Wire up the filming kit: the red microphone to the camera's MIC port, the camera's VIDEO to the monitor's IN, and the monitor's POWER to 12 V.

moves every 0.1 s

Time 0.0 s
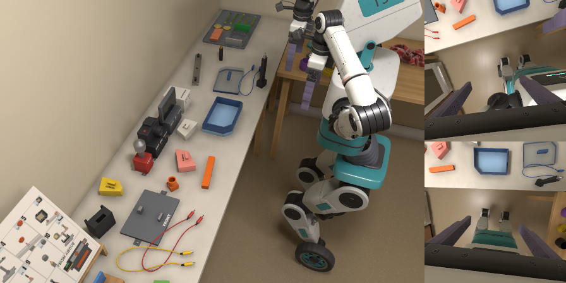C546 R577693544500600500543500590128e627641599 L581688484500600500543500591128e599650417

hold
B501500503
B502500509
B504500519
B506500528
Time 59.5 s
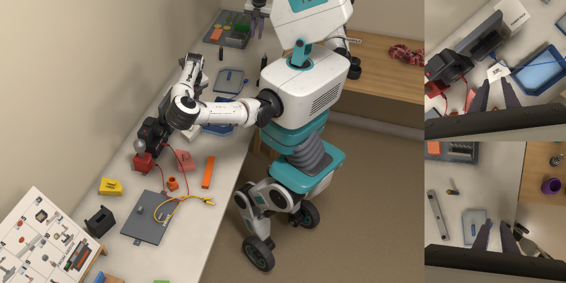C546 R552733651503600506593500463026e623668632 L476745528491599513579500561032e477676445

R490549485501502500500e492512506 L517475471494523497500
R493547488501502500500 L512487480495517498500
R495546490501502500500 L507498488497511499500
R495545492501502500500 L502502494
R496542493501502500500 L500501498499501500500
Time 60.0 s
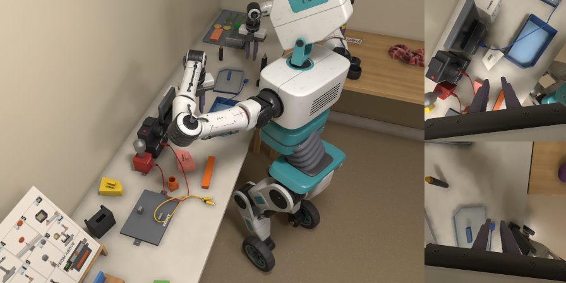C546 R548759644504600508591499460026e618676635 L482739519497600509593500537032e478684439

R498534495 L500500499
R499525496501501500500e493505501
R499514497
hold
hold
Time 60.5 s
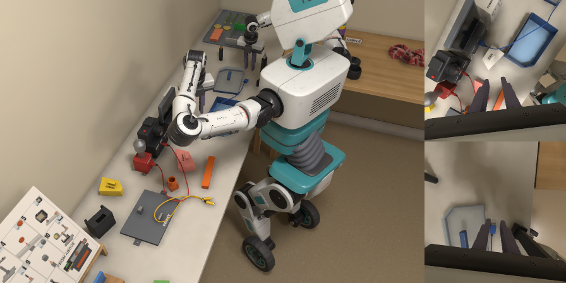C546 R547771642505599510591500458026e615679636 L482739519497600508593500536032e478684439

hold
hold
R500508501
R500518501501500500500
R500525500
R499526498501501500500
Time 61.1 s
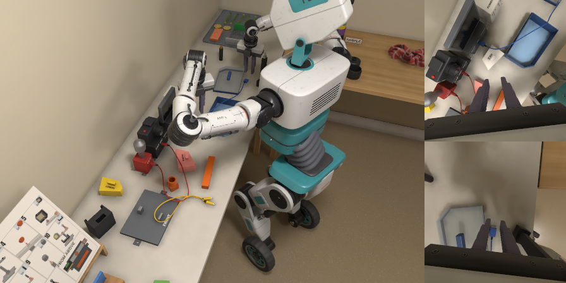C546 R547777642505599510591500458026e613682637 L482739519497600508593500536032e478683439

R497521494501501500500
R495513490501500500500
R494507487
R493504487
R493503488
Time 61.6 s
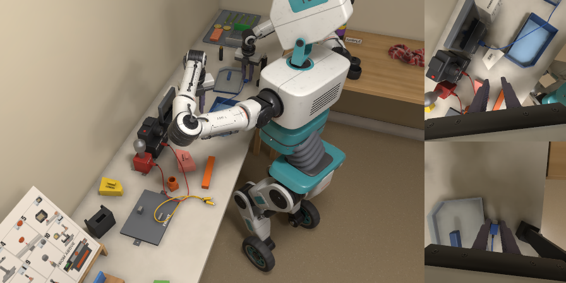C546 R544784637505599512590500457026e608685637 L482739519497600508593500536032e478683439

R494503489
R496502493500500500500
hold
hold
hold
R500500500500500500474
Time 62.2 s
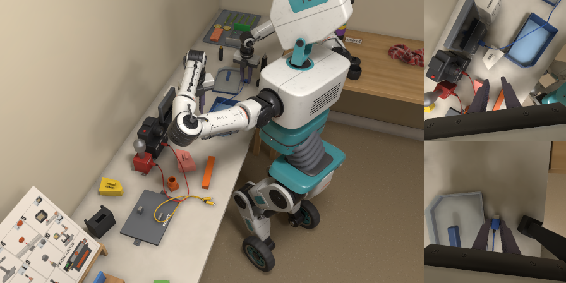C546 R542785634505599512590500457026e606685636 L482739519497600508593500536032e478683439

hold
hold
hold
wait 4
R500490500
R500479500
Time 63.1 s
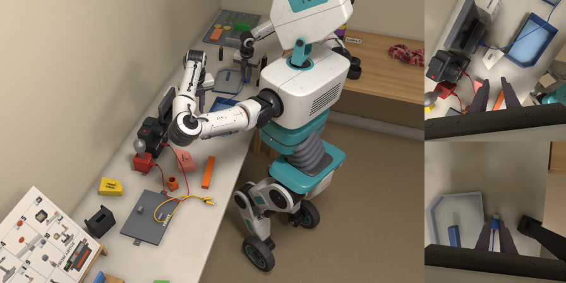C546 R542784634505599512590500457019e606684636 L482739519497600508593500536032e478683439

R497468500500499500500e504482495
R493460500500498500500
R485453497500495499500
R478451493501490499500
R478451486503485499500
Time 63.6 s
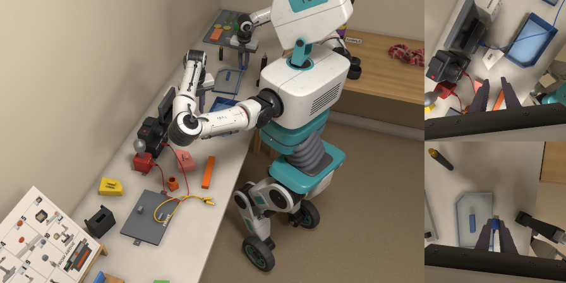C546 R536761633504599513594500465019e605674632 L482739519497600508593500536032e478683439

R483452479504482499500
R487457478504482499500
R489465479503484499500e493482486
R492475485502488499500e495486489
R495482490501492500500
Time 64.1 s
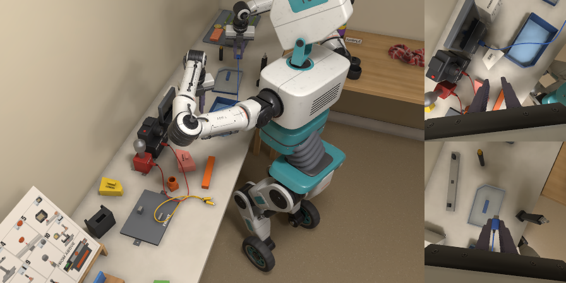C546 R529740622501598520600500495019e601664625 L482739518497600508593500536032e478683439

R497491495501496500500
hold
R500501500500500500500
hold
R500500500
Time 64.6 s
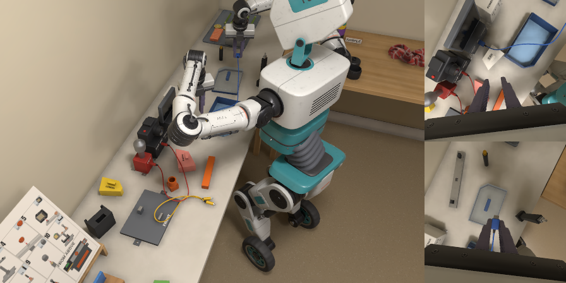C546 R528737620500598521600500499019e601663624 L482739519497600508593500536032e478683439

B500500501
B500500508
B500500520
B500500534
R499500499 L500500499 B500500545
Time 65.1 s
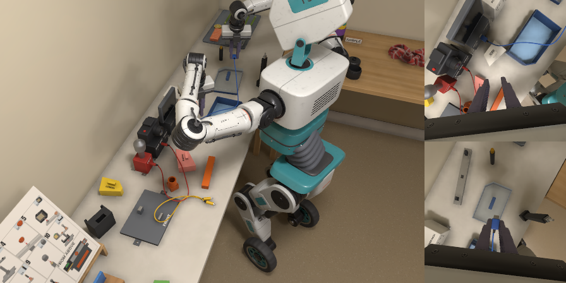C546 R522737617499598521600500505019e595663624 L482739512496600508591500542032e483683433

B500500554
L500500499 B500500562
B500500569
B500500573
B500500575
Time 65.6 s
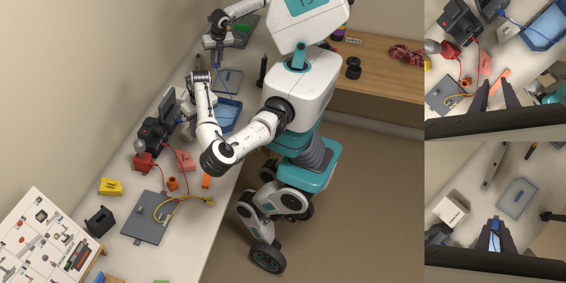C546 R502737599495598520597500526019e567663622 L485738489494600507580500560032e506684408

B500500574
B500500571
B500500566
B500500560
B500500551
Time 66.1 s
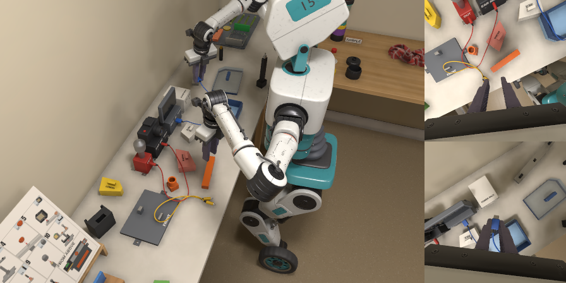C546 R481737570489598518585500553019e540663612 L497739459493600506559500581032e537684390

B500500540
B500500528
L500500501 B500500516
R500500501 L499500501
hold
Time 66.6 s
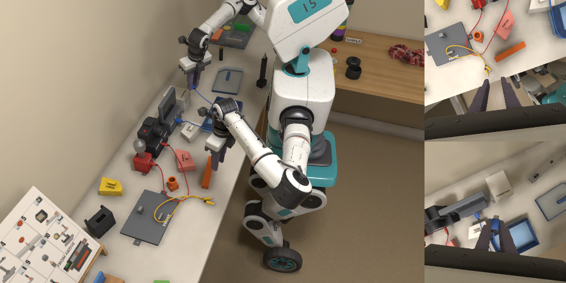C546 R476737559487598517579500561019e531663607 L503739451492600505551500586032e549684386

R500500501
hold
hold
R497503492500497500500 L495502497500505500484
R493506482501494500500 L489505494500511500500
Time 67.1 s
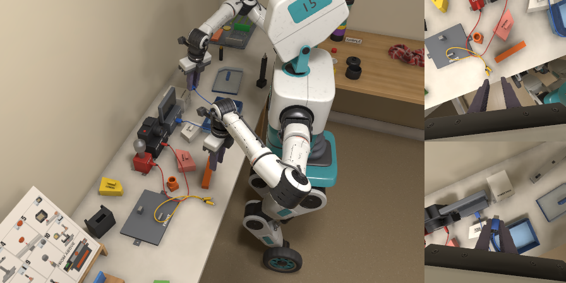C546 R476738557487598516577500563019e531664606 L501739450492600505555500583032e549684386

R487511470501491501500 L482509489499517499500
R483515461501488502500 L477512486499523499500
R480520454501484502500 L471514483499529499500
R478524449501482502500 L467515481498533499500
R479530449501482502500e483519457 L466516480498534500500
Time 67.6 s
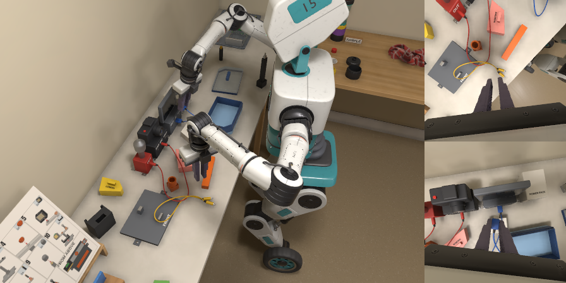C546 R466749533480597514557499582019e520671588 L486746441498600505589499545016e544683387

R480534453501482503500 L466516480498534500500
R482538463500484503500 L466515480498535501500
R483540474500487502500 L465515480498535501500
R485537486500490502500 L465516480498534501500
R487532495500493502500 L466517481498533502500
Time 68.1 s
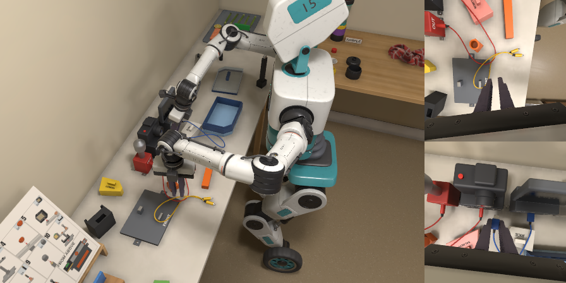C546 R456769518474596510535500594019e514684572 L468756429501600502598499482016e534680393

R490526500500496501500 L472520485498530502500
R492520503500498500500 L480524489498525502500
R495511502 L489523494499517501500
L496519498500510501500
L500511500
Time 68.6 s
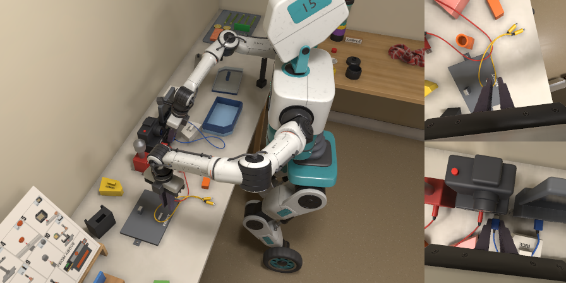C546 R454776518473596509532500595019e513690571 L460767425501600500586500449016e527682396

R501500500
L500500500
hold
hold
R499499501500499500500
R497499501
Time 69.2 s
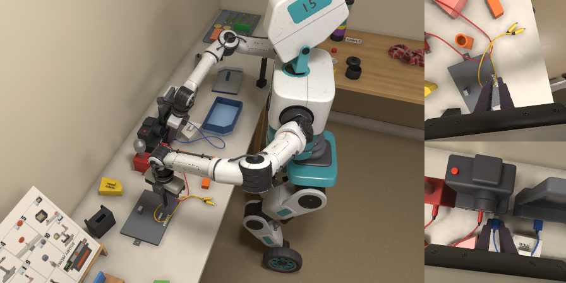C546 R453776519473596509531500595019e513690571 L460767425500600500586500449016e527682396

R496500501
R496501501
R495500502
R493499502
R491499503
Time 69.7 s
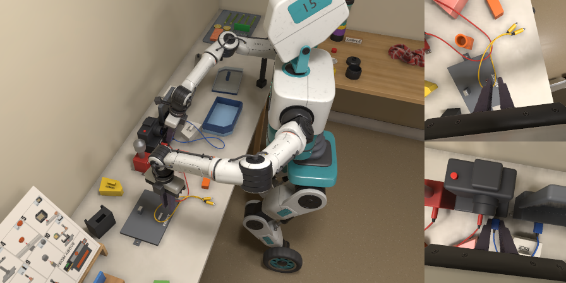C546 R452777519475596509531500595019e513692571 L460767425500600500586500449016e527682396

R490499504500500502500
R488499505
R486499505501500503500
hold
R490499504
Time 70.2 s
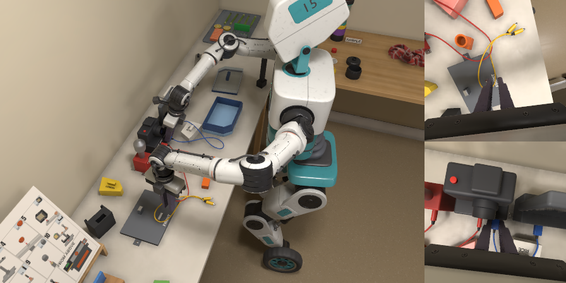C546 R450777519475596509531499595019e512693570 L461767425500600500586500449016e527682396

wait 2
R494499503500500503500
R497500501500500502500
R499500500
R501500500500500501500
hold
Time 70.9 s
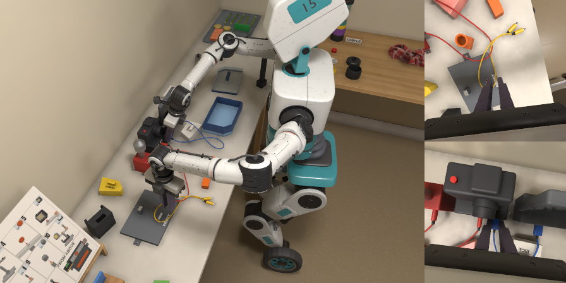C546 R450777519474596509531500595019e512692571 L460767425500600500586500449016e527682396

hold
R501500500500500500513
hold
hold
hold
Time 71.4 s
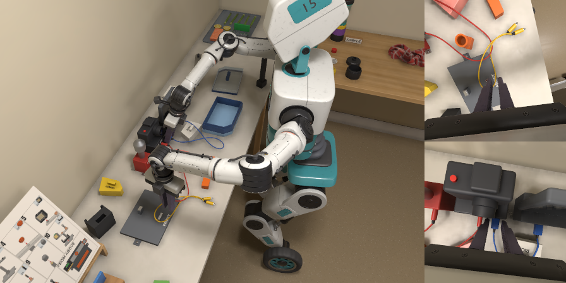C546 R451777519474596509531500595032e512692571 L460767425500600500586500449016e527682396

hold
hold
L500509499500501500500
L499519498499502500500
L499526498499503500500
L499529498500503500500
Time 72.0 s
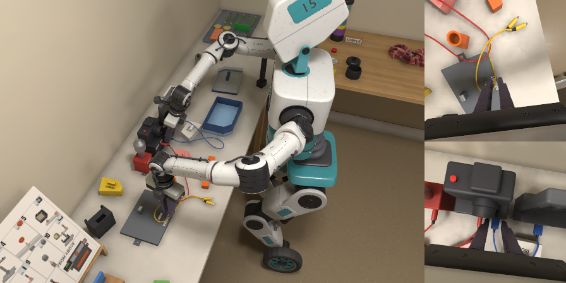C546 R451777519474596509531500595032e513692571 L460776425500600499584499446016e526684397

L499526498
L500519499
L500510500
hold
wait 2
L500500500500500500484
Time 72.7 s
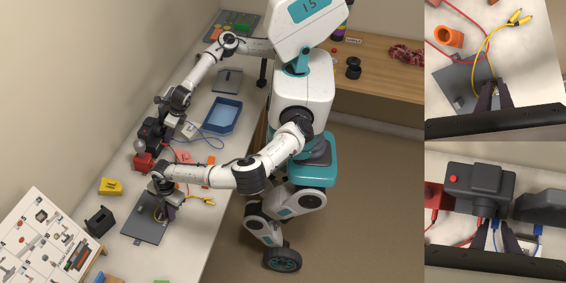C546 R451777519474596509531500595032e513692571 L460783424500600500584500446016e524686397

hold
hold
hold
hold
hold
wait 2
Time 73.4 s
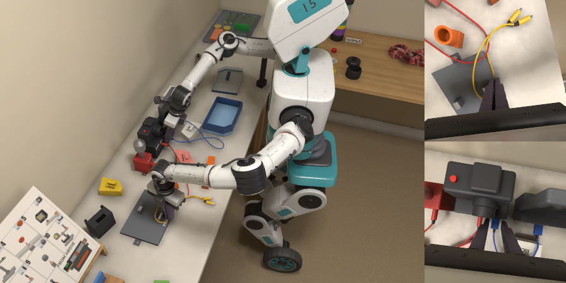C546 R451777519474596509531500595032e513692571 L460783424500600500584500446003e524686397

R503491499 L500491496500502500500
R506480498500500499500 L500482491500504500500
R513468500 L501475486500506500500
R520462504499499498500 L502472481500508500500
R532464513499498497500e510468528 L503473478500510500500
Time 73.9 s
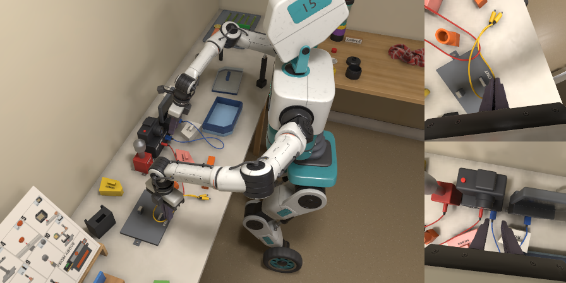C546 R458762520475597507530501595032e514683575 L461771417500600500578500437003e529685394

R542470523499498496500 L504477476500511500500
R547475528499499495500 L504479475500512500500
R549477530499499495500 L504479475499512500500
R549478530499498495500 L504479475499512500500
R549478531499498494500 L504479475499512499500
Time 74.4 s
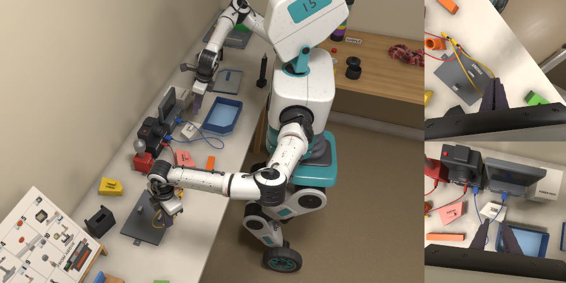C546 R484748536482598504527501596032e524669599 L463759403499600500561501421003e537687389

R549479531499498494500e527486539 L504479475500512499500
R548479530499498495500e529487536 L504479476500512500500
R546480527500499495500 L504482479499511500500
R540483524500499495500 L503487484499508500500
R528493518500499496500 L501493491499504500500
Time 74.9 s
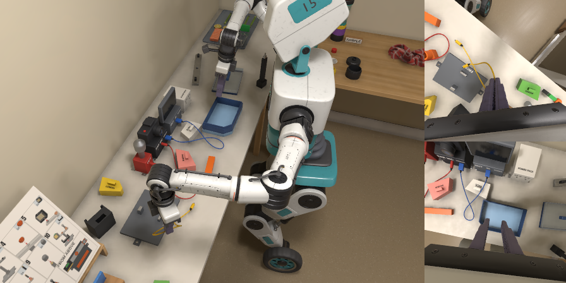C546 R508738551489599502524501597032e539664619 L465750392500600500545500411003e540688387

R517502511500499497500 L500498497
R508504505
hold
hold
hold
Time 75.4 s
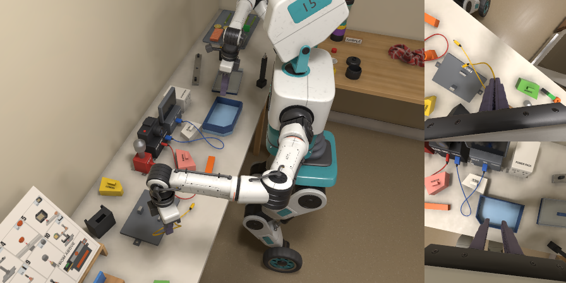C546 R511739553491600502523500597032e541665622 L465750392500600499545500410003e540688387

L506504496500499500500
L514508490500498500500
L523512483501496500500
L530515479501495499500
L533517478500494499500
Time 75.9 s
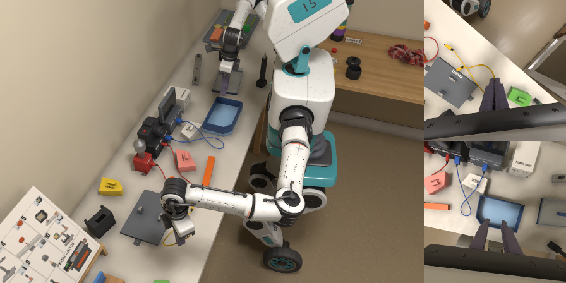C546 R511739553491600502523500597032e541665622 L476756384499600501550501414003e549701383

L533518477499494499500e521557497
L531522477499493499500e521547501
L527526478499493499500e521529501
L511531484499493499500
L494535492500493499500
